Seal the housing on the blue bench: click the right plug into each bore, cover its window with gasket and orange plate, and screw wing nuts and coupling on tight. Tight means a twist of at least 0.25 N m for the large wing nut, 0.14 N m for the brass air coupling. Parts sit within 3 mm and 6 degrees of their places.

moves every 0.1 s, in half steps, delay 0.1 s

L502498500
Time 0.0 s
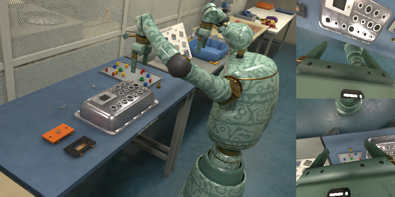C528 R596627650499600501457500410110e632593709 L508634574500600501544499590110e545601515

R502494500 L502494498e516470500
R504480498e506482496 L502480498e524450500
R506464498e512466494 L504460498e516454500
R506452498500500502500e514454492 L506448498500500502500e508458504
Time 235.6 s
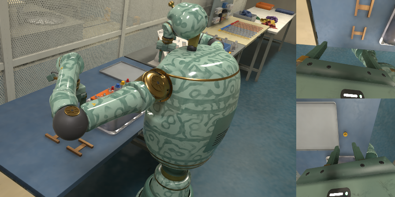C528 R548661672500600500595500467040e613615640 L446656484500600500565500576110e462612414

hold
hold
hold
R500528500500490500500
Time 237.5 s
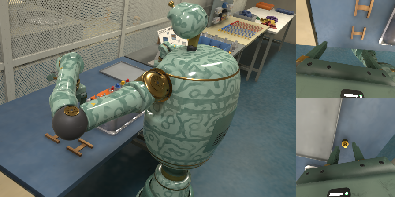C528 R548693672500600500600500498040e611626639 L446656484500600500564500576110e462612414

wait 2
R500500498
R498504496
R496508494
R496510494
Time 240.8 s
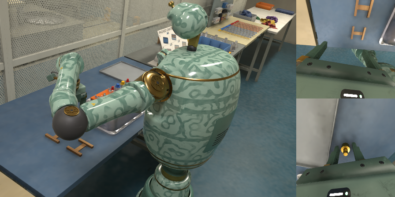C528 R547705671500600500600500498034e609631638 L446656484500600500564500576110e462612414

hold
hold
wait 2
R500474500
R498448498500498502500
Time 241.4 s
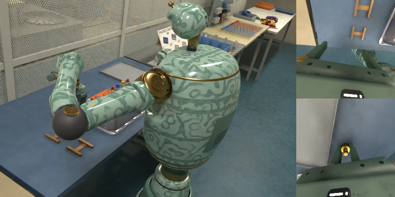C528 R547703671500600500600500498024e609630638 L446656484500600500564500576110e462612414

R490430488500484502500
R478428472500466500500
R462436450500440498500
R447446432498418500500
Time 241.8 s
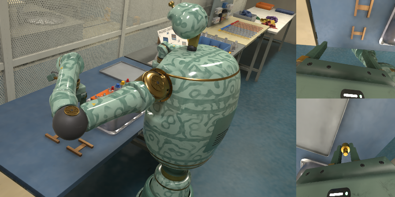C528 R542689665500600501597500523024e610625639 L446656484500600500564500576110e462612414

R439452425498408500500
R437452423498406500500
R439454423498406500500
R437452423498406500500
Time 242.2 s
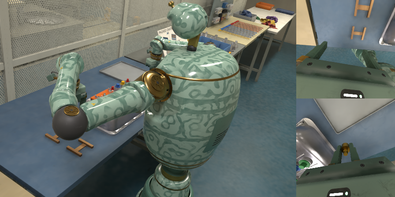C528 R530679649500600500562500579024e602621641 L446656484500600500564500576110e462612414

R437454423500406500500
R437458423500406500500
R437466421498406500500
R435474419498406500500
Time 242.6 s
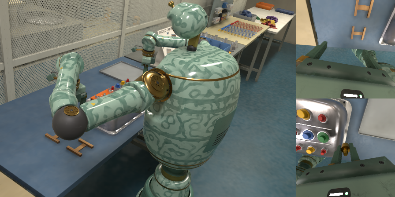C528 R517670633500600501496499600024e589617642 L446656484500600500564500576110e462612414

R433486417498406500500
R433492417498406500500
R431494415498406502500
R433496417498406502500
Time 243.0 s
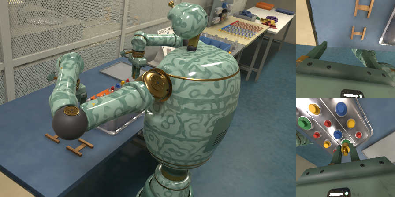C528 R502668615500600500433500575024e571613639 L446656484500600500564500576110e462612414

R433496417500406502500
R433494417500408502500
R433494415498408502500
R433496417498406500500
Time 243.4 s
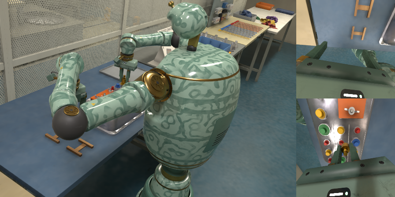C528 R488668597500600500401500515024e552609631 L446656484500600500564500576110e462612414

R433496417500406502500
R433496417500408502500
R441500425500414502500
R451508438500424502500e450502446
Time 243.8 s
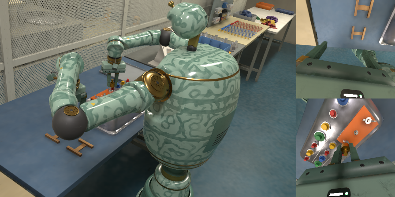C528 R475668580500600501413501450024e536606618 L446656484500600500564500576110e462612414

R468520460498452502500
R486528482498482500500
R496522496
hold
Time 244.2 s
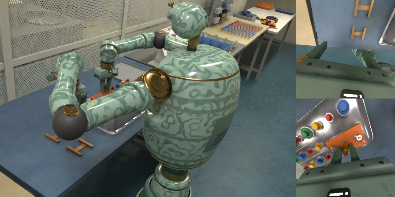C528 R470672574500600500426500432024e531609612 L446656484500600500564500576110e462612414

hold
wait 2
R500500500
R500504500
R500508500
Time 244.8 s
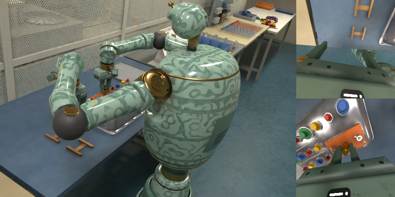C528 R470673574500600500426500433024e531609612 L446656484500600500564500576110e462612414

R500510500
R500510500
R500512500
R500510500
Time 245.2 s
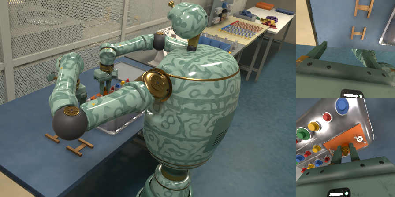C528 R470675574500600500426500433024e531611612 L446656484500600500564500576110e462612414

R500498500
hold
hold
hold
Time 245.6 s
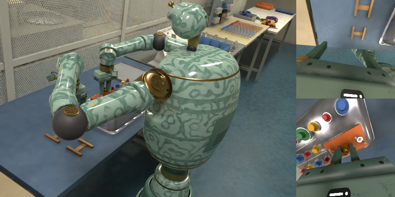C528 R470675574500600500426500433024e531610612 L446656484500600500564500576110e462612414

hold
hold
R500498502500546500500
R502498502502592500500
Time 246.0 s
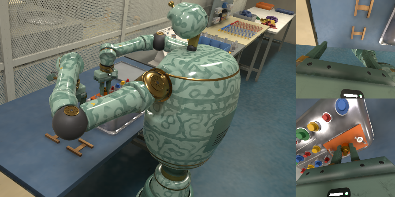C528 R470675574500600500419500442024e531611612 L446656484500600500564500576110e462612414

R502498502502612500500
R502498500500614500500e502524502
R500498500500614500500
R500498500500614500500
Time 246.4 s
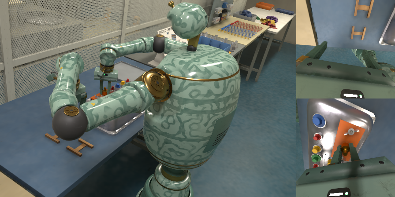C528 R470675574500600500401500510024e532614613 L446656484500600500564500576110e462612414

R500498500500614500500
R500498500502614500500e504528498
R500498500502612500500
R498498500500614500500
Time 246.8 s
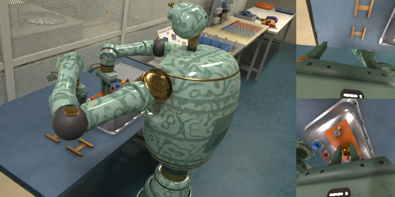C528 R471675574500600500440500580024e532619613 L446656484500600500564500576110e462612414

R498498500500614502500
R498498500502614502500
R498498500502612500500
R498498500500614500500e500506498
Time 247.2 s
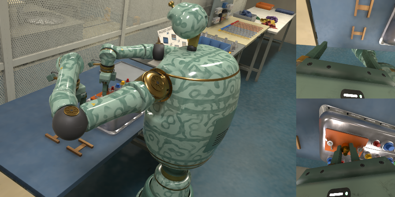C528 R471675574500600500529500596024e533625611 L446656484500600500564500576110e462612414

R498498502502614502500e500498500
R498498502502614500500e500496500
R498498502500612500500e498496500
R498498502502614500500
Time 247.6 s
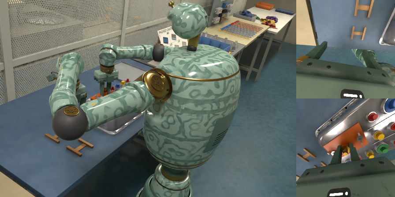C528 R470675573500600500590500544024e532625611 L446656484500600500564500576110e462612414

R498498502502614500500e498500498
R498498504500614500500e498492500
R500498504500614500500
R500498504502612500500e500500500
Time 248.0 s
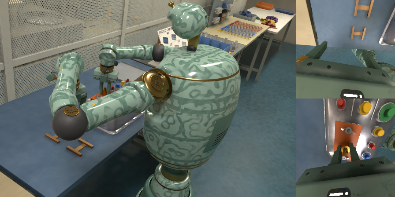C528 R470675573500600500593500463024e532626611 L446656484500600500564500576110e462612414

R500498504502614500500
R500498504502606500500
R500498502500568500500
hold
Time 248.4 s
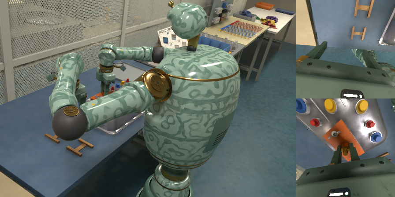C528 R470675574500600500550500413024e532628610 L446656484500600500564500576110e462612414

hold
hold
R502498502500498500510
hold
R502498502500496500500
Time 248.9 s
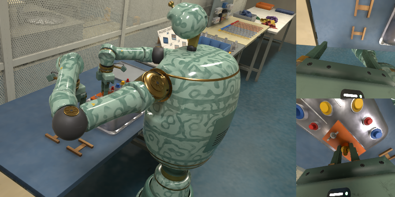C528 R470675574500600500546500411034e533628610 L446656484500600500564500576110e462612414

R502500500500488500500
R500500498500448500500
R500498500500404500500
R500498500500384500500
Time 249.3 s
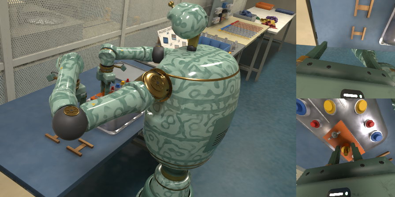C528 R470675574500600500560500420034e532627611 L446656484500600500564500576110e462612414

R502498500500378500500
R502498500500378500500
R500498500500378500500
R500498500498380500500
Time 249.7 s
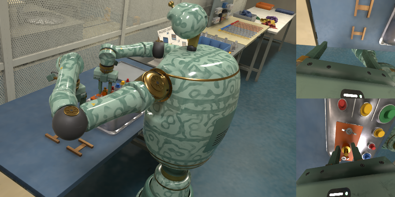C528 R470675574500600501600500505034e532619612 L446656484500600500564500576110e462612414

R500498500498378500500
R500498500500378500500
R500500500500380500500e500482500
R502500500500380500500
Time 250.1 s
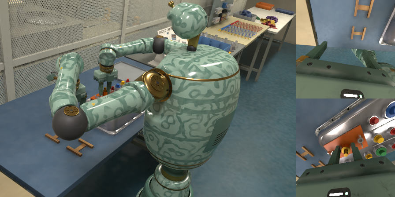C528 R470675574500600501559500581034e531614612 L446656484500600500564500576110e462612414

R502498500500378500500
R502498500500378500500
R500498500498380500500
R500498500498380500500
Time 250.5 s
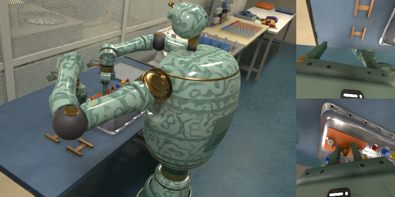C528 R470675574500600501474499596034e531609612 L446656484500600500564500576110e462612414

R500498500500378500500
R502500500500376500500
R500498500500378500500
R500498500500378500500e498494498
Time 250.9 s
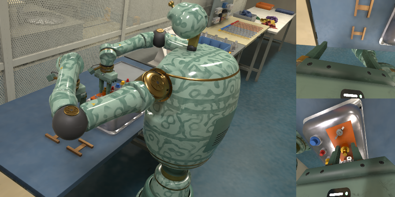C528 R470675574500600500408500540034e530605611 L446656484500600500564500576110e462612414

R500498500500380500500
R502500500500378500500
R500498500500388500500
R502498498500430498500
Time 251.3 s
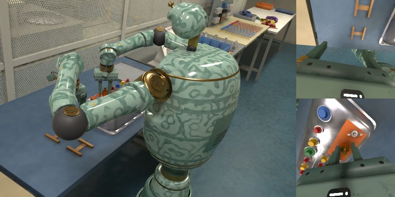C528 R470675574499600500411500454034e530603611 L446656484500600500564500576110e462612414

R500498500500474500481
hold
R502500500
hold
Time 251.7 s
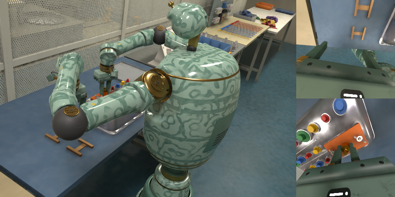C528 R470675574499600500423500436024e530602611 L446656484500600500564500576110e462612414

R500500500500508500500
R500500500500550500500
R500500500500594500500
R500500498500618500500
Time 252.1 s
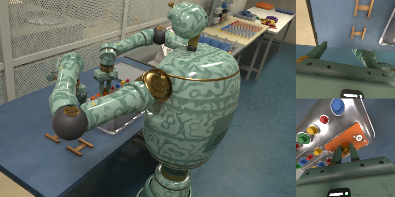C528 R470675574500600500410500457024e530603611 L446656484500600500564500576110e462612414

R500500498500622500500
R498500498500624500500
R498500498500622500500
R496500498500622500500e504522504
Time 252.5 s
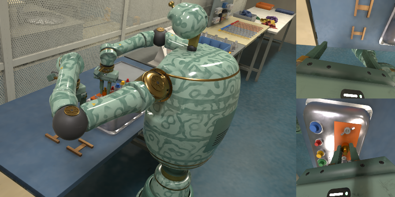C528 R470675574500600501410500543024e531606611 L446656484500600500564500576110e462612414

R496500498500622502500
R496500500500624502500
R494500500500622502500
R494500500500622502500
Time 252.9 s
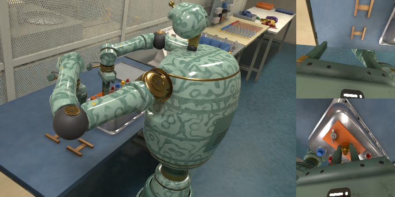C528 R471675574500600500477500597024e531610612 L446656484500600500564500576110e462612414

R494500500500622502500
R494500502502624502500e502528500
R494502502502622502500
R494502504502624502500
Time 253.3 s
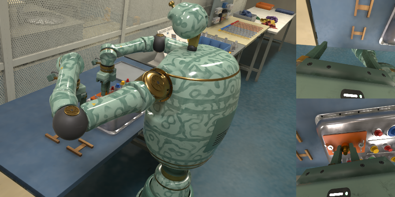C528 R471675573500600500561500579024e532615612 L446656484500600500564500576110e462612414

R496502504502624500500
R496502504500624500500
R496502504500622500500
R498502504502622500500
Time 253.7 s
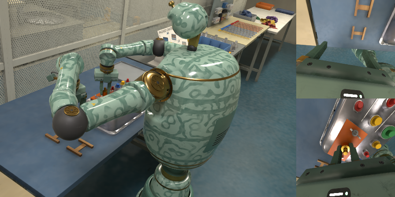C528 R470675573500600500600500502024e532620612 L446656483500600500564500576110e462612414

R498502504502624500500
R500502504500624500500e504536494
R500502504500616502500
R500502504500574500500
